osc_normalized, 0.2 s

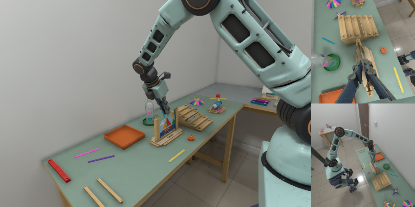R 506 -218 154, -10 -47 -88, -98 21 0, 8. Base. Camera 161 460 476, 48 -81 -35, -87 -50 -4

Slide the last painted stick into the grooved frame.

[-0.053, -0.156, 0.143, 0.000, 0.000, 0.000, 0.87, 0.000, 0.000, 0.000]
